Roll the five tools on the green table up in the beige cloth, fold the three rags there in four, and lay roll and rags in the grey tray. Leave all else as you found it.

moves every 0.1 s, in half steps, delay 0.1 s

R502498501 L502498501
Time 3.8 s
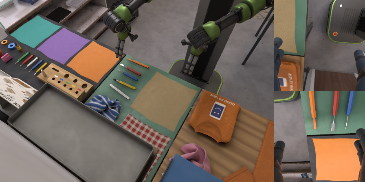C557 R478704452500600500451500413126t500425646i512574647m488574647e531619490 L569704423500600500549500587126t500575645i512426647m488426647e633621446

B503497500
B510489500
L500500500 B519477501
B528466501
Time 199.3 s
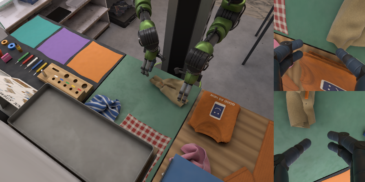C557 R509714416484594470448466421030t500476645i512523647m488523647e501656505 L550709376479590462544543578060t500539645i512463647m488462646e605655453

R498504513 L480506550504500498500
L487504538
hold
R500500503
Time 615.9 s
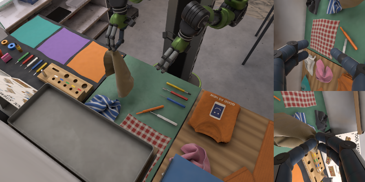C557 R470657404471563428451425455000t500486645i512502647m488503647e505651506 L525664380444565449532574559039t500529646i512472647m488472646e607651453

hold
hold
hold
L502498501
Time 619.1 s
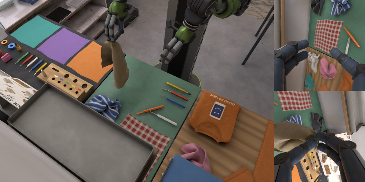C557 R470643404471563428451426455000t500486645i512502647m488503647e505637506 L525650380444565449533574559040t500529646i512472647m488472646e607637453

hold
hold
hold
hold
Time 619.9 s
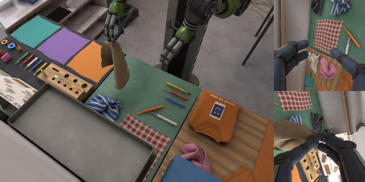C557 R470643404471563428451426455000t500486645i512502647m488503647e505637506 L525650380444565449533574559040t500529646i512472647m488472646e607637453

hold
hold
hold
hold
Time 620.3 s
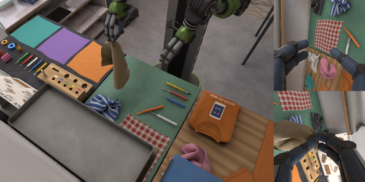C557 R470643404471563428451426455000t500486645i512502647m488503647e505637506 L525650380444565449533574559040t500529646i512472647m488472646e607637453

hold
hold
hold
hold
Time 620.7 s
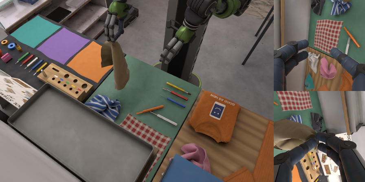C557 R470643404471563428451426455000t500486645i512502647m488503647e505637506 L525650380444565449533574559040t500529646i512472647m488472646e607637453

hold
hold
hold
hold
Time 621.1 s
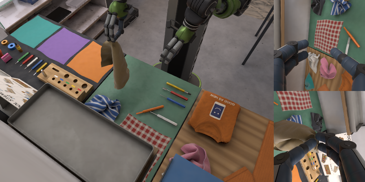C557 R470643404471563428451426455000t500486645i512502647m488503647e505637506 L525650380444565449533574559040t500529646i512472647m488472646e607637453

hold
hold
hold
hold
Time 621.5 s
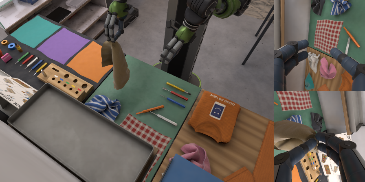C557 R470643404471563428451426455000t500486645i512502647m488503647e505637506 L525650380444565449533574559040t500529646i512472647m488472646e607637453

hold
hold
hold
hold
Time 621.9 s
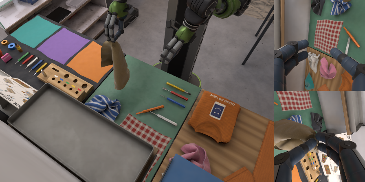C557 R470643404471563428451426455000t500486645i512502647m488503647e505637506 L525650380444565449533574559040t500529646i512472647m488472646e607637453

hold
hold
hold
hold
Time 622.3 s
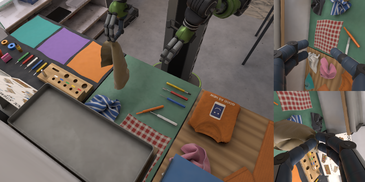C557 R470643404471563428451426455000t500486645i512502647m488503647e505637506 L525650380444565449533574559040t500529646i512472647m488472646e607637453

hold
hold
hold
hold
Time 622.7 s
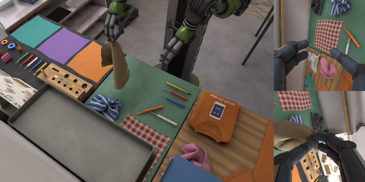C557 R470643404471563428451426455000t500486645i512502647m488503647e505637506 L525650380444565449533574559040t500529646i512472647m488472646e607637453

hold
R517498468500502497500 L513500500
R532498434498504496500 L524500498
R544500413498506493500 L532502497
R544502415498506493500 L532504497501500498500
R540502427498504493500 L531506496
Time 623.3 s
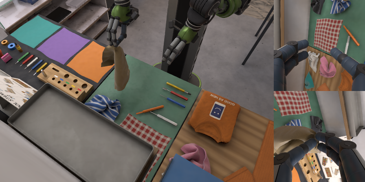C557 R475643394471563428448426457000t500486645i512502647m488503647e502638497 L529650379444565449533574559040t500529646i512472647m488472646e608637455

R536502439498504493500 L528506499
R531502453498504493500 L526508499501500498500
R525502464499506492500 L522508501
R519504475499506492500 L519510502
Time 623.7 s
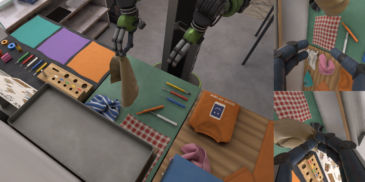C557 R481644383471563428444428459000t500486645i512502647m488503647e500637489 L534652379444566450533573560040t500529646i512472647m488472646e609636458

R512506484499506492500 L516512502501500498500
R508514499500504493500 L512514501504500498500
R503520512503504492500 L509518502505500496500
R499534527507506490500 L506526502508500496500
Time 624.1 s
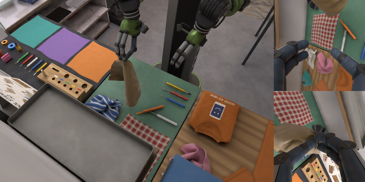C557 R483645380472565429439431461000t500486645i512502647m488503647e500637488 L536654379445567451534572561040t500529646i512472647m488472646e609636459

R497546538508506489500 L506532502508500496500
R497558548508506489500 L506538502508500496500
R495562554507506490500 L505538504506500495500
R496564558509506492500 L505540504506500495500
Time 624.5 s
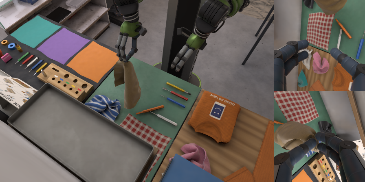C557 R483654386474570434433437460000t500486645i512502647m488503647e501638496 L537660379447571455536568564040t500529646i512472647m488472646e609636459

R496560555509506492500 L504538505506500495500
R496556552509506492500 L504534505507500498500
R497552548509504492500 L504532505507500498500
R497550548510504493500 L501530506507500498500
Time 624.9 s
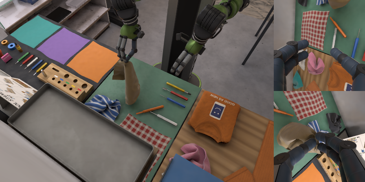C557 R482664396475574438429443459000t500486645i512502647m488503647e503638504 L538667379448574457537564567040t500529646i512472647m488472646e609636459

R495550549510502493500 L501530506505500496500
R495548549509502494500 L500528507505500496500
R495548549509502494500 L500528507505500496500
R495546549509502494500 L500526507505500496500
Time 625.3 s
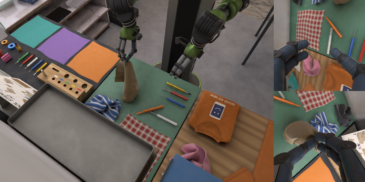C557 R481672403477579442426447457000t500486645i512502647m488503647e505637508 L538671380450576460539562569040t500529646i512472647m488472646e609636458

R495546549510504493500 L500526507505500496500
R494546551510504493500 L500526507505500496500
R494546551512504494500 L498526509505500496500
R495546549509502494500 L498526509507500498500
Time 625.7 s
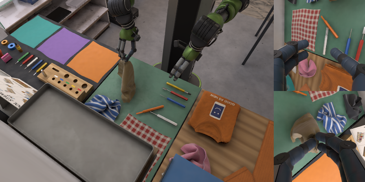C557 R480681411479583448424453456000t500486645i512502647m488502647e507636513 L538676381451579462540558571040t500529646i512472647m488472646e608636458

R495548549509502494500 L497526508507500498500
R495548549509502494500 L498526506505500496500
R495546549510502493500 L498524506505500496500
R495546549512502494500 L498524506505500496500
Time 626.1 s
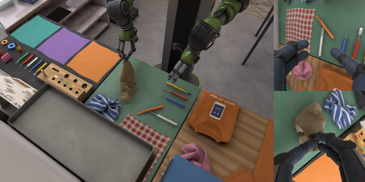C557 R479690421482587453421459454000t500486645i512502647m488502647e511635518 L537682382453581466541555573040t500529646i512472647m488472646e608637457

R494546548510502493500 L498524506507502498500
R494548548511502496500 L498526506508502496500
R495548549509502494500 L498526506510502497500
R497546548511502496500 L498524506510500497500
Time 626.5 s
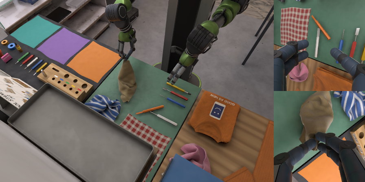C557 R478699429485590459419465453000t500486645i512502647m488502647e514635519 L536686383454584469543551575040t500529646i512472647m488472646e606637455

R497546548509502494500 L496522505508500499500
R494546548509502494500 L496522505507500498500
R495548549510502493500 L496524505507500498500
R494546548512502494500 L497524508508502496500
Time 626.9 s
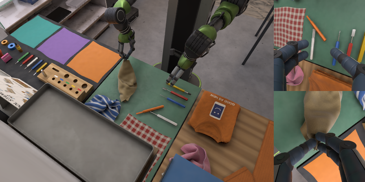C557 R477707437488593464418471452000t500486645i512502647m488502647e516634519 L536691384455586474543546577040t500529646i512472647m488472646e605637453

R495546549512502494500 L495524506508502496500
R497546548509502494500 L495522506507502498500
R497546548509502494500 L495522504507500498500
R495546546509502494500 L496522505508500499500
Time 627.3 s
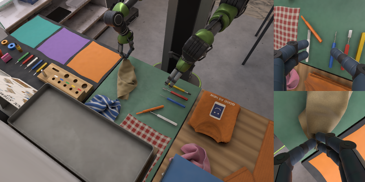C557 R476715445491595470416477451000t500486645i512502647m488502647e518634518 L535695385457588478545542579040t500529646i512472647m488472646e603638451

R495544546511502496500 L496520505508500499500
R497530533508500496500 L496514505
hold
L500500503501500498500
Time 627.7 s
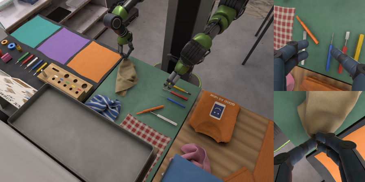C557 R476722452494597475415482450000t500486645i512502647m488502647e519634517 L534698385458589482545538581040t500529646i512472647m488472646e602638450

L502498501
hold
hold
hold
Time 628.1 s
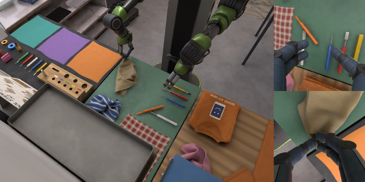C557 R476722453494597476415482450000t500486645i512502647m488502647e519634516 L534698385458589482545537581040t500529646i512472647m488472646e602638449

R500500500
R498500499
hold
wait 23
L479502504502490501500t500502500i500498500m500498500
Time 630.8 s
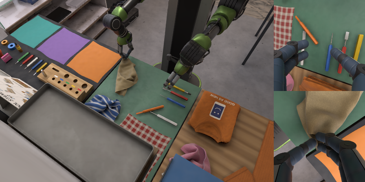C557 R475722452494597476415482450000t500486645i512502647m488502647e519635516 L534698385458589482545537581040t500529646i512472647m488472646e602638449

L458504506503478502500
L441506508506470505500m500498500
L438506508506468505500
L437506507505468506500
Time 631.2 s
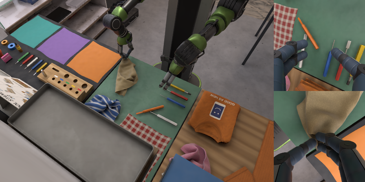C557 R475722452494597476415482450000t500486645i512502647m488502647e519635516 L526699386460589479532536588043t500531646i512471647m488470646e600638446

L440506507505468506500
L440506507507468508500
L441506508508468506500
L442506506506468505500
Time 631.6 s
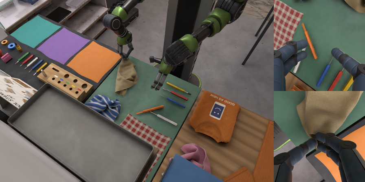C557 R475722452494597476415482450000t500486645i512502647m488502647e519635516 L515701387461589474513533593043t500531646i512471647m488470646e597638443

L444506508506468505500
L445508506505468506500
L447508507507468508500
L448508506507468508500
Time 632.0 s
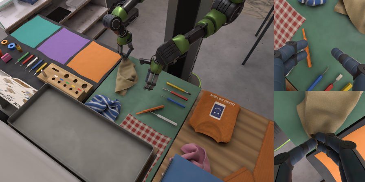C557 R475722452494597476415482450000t500486645i512502647m488502647e519635516 L505702388465589470494530595043t500531646i512471647m488470646e593638441

L450508507508468506500
L449508504508470506500
L449508504511472506500
L452508504512472507500
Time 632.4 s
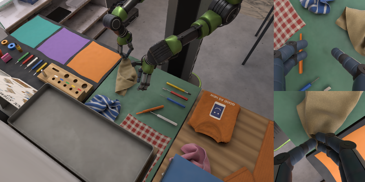C557 R475722452494597476415482450000t500486645i512502647m488502647e519635516 L496704388468589468475524594043t500531646i512471647m488470646e589637438

L452508504514472508500
L455510503514472508500
L455510503514474508500
L456510505514474508500
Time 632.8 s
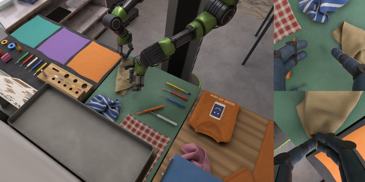C557 R475722452494597476415482450000t500486645i512502647m488502647e519635516 L488706389469590470459515590043t500531646i512471647m488470646e583636435

L456510505514474508500
L458510503514472508500
L458510503514472508500
L459510501514472508500
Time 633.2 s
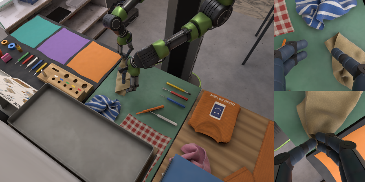C557 R475722452494597476415482450000t500486645i512502647m488502647e519635516 L480708389470592473444506583043t500531646i512471647m488470646e578635433

L460510503514474508500
L460512503514474508500
L462512504512474507500
L463512502512472507500
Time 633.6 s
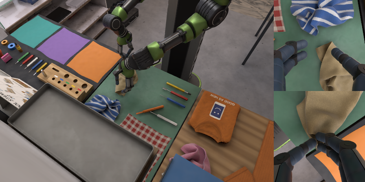C557 R475722452494597476415482450000t500486645i512502647m488502647e519635516 L472710390470592476431496573043t500531646i512471647m488470646e573633430

L466512502512474507500
L477508500511482506500
hold
hold
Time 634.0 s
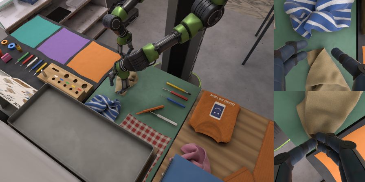C557 R475722452494597476415482450000t500486645i512502647m488502647e519635516 L467712390470593479423490563043t500531646i512471647m488470646e569632429

hold
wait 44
R502498501 L502502501
Re503508502 L502508501e500510500
Re506518505 L502520501e500522500
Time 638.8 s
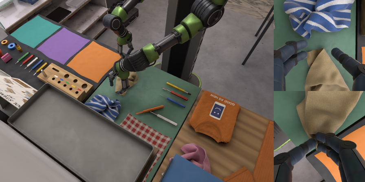C557 R475722452494597476415482450000t500486645i512502647m488502647e519635516 L468712390470593479423490563043t500531646i512471647m488470646e569632429

R502498501e507530508 L502530501e502534501
Re508534509 L502534501e502538501
Re507534508 L502534501e502538501
R502500501e506528505 L502528501e502532501
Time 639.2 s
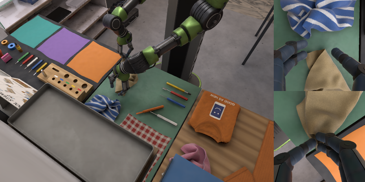C557 R475722452494597476415482450000t500486645i512502647m488502647e520640518 L468718390470593479423490563043t500531646i512471647m488470646e569638429

Re503520502 L502520501e500522500
hold
hold
hold
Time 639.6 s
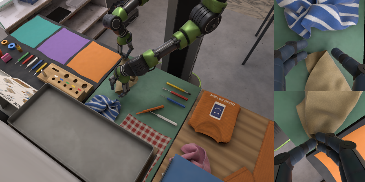C557 R475722452494597476415482450000t500486645i512502647m488502647e521643518 L468721390470593479423490563043t500531646i512471647m488470646e569641429

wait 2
L507498508509498502500
L509498514520496503500
L513500520529494505500
L513502520531494506500
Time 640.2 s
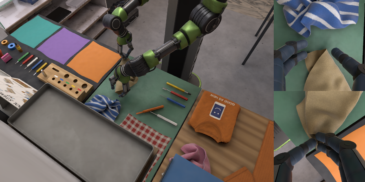C557 R475722452494597476415482450000t500486645i512502647m488502647e521643518 L468721391469594485423485561043t500531646i512471647m488470646e570641428

L512502517531494506500
L511502516532494504500
L509502512532496504500
L507504510534496505500
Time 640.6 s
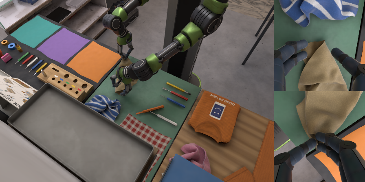C557 R475722452494597476415482450000t500486645i512502647m488502647e521643518 L470722394467594501421472554043t500531646i512471647m488470646e569640426

L505504506531496506500
L505506504529494505500
L503506502520496503500
L502508501
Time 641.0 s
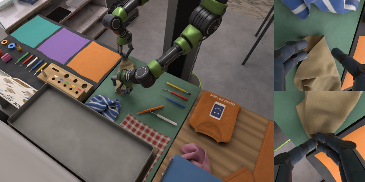C557 R475722452494597476415482450000t500486645i512502647m488502647e521643518 L470723396464592518421460546043t500531646i512471647m488470646e567638422

L500512503
L500514503
L500518503
L502518501
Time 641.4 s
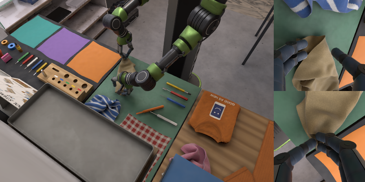C557 R475722452494597476415482450000t500486645i512502647m488502647e521643518 L470725396464591520421458544043t500531646i512471647m488470646e565637420

L502512501
hold
Li500499500
hold
Li500498500
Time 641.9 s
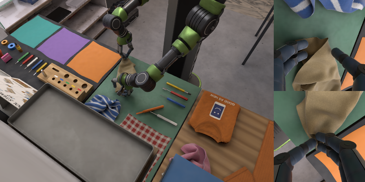C557 R475722452494597476415482450000t500486645i512502647m488502647e521643518 L470727396464591520421458544043t500531646i512471646m488471646e563636419

Lm500499501
Li500497500m500498501
L504500501
L511502496
L520502490
L526502485
L530502483m500496501
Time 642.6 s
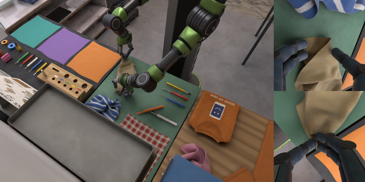C557 R475722453494597476415482450000t500486645i512502647m488502647e521643518 L472727394463591520421458544042t500531646i512471646m488472646e565637419

L530502483i500497501
L530502483
L532502484m500495501
L532502484
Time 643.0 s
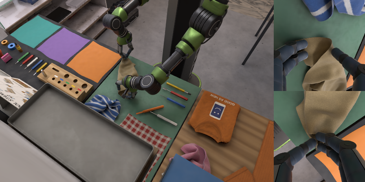C557 R475722452494597476415482450000t500486645i512502647m488502647e521643518 L477727391463591520421458544042t500531646i512471646m488472647e568638419

L530502483
L529502485m500494501
L523502490i500496501
hold
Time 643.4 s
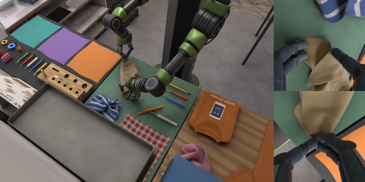C557 R475722452494597476415482450000t500486645i512502647m488502647e521643518 L482727388463591520421458544043t500531646i512470646m488471647e571639419

hold
hold
Lm500494501
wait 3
L502504501496500492500t500497500i500501500m500501500
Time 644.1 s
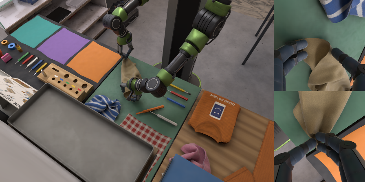C557 R475722452494597476415482450000t500486645i512502647m488502647e521643518 L482727388464591520421459544043t500531646i512470647m488470647e571639419

L500506503490500483500t500491498i500506499m500506499
L499508504487500475500t500498500i500501500m500501500
L498506503485500474500t500493498i500506499m500506499
L498506503485500474500t500489497i500509498m500509498
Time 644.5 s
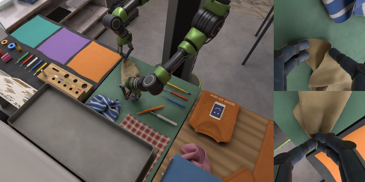C557 R475722452494597476415482450000t500486645i512502647m488502647e521643518 L482728388475596514416471547034t500526645i512475646m488475646e570639421

L498506503485500474500t500486496i500511498m500510498
L498504503483500472500t500491498i500507499
L497504500483500472500t500498500m500503500
L498504503483500472500t500502502i500500501m500501501
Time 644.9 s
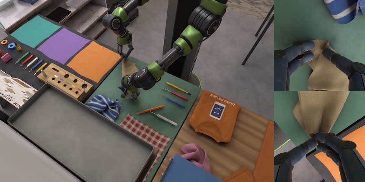C557 R475722452494597476415482450000t500486645i512502647m488502647e521643518 L482729388489599506413488548013t500514642i512484644m488484644e567638422

L499504502484500475500t500503502m500499501
L500502503489500482500t500503502i500499501m500499501
hold
L502502501t500503502i500498501m500498501
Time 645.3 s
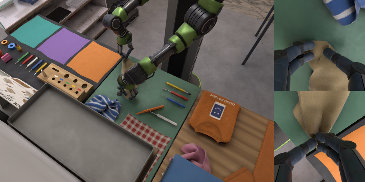C557 R475722453494597476415482450000t500486645i512502647m488502647e521643518 L482730388503600498413504549015t500516643i512483645m488483645e562636422

hold
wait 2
Lt500502501i500501500m500501500
Lt500498499i500504499m500504499
Lt500493498i500508498m500508498
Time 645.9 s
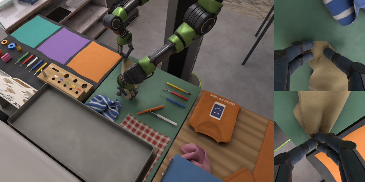C557 R475722452494597476415482450000t500486645i512502647m488502647e521643518 L481730388503600498413504549016t500515644i512482646m488482646e561636422

L504504501t500490496i500510497m500510497
Lt500491496i500509497m500509497
Lt500493498i500507498m500507498
hold
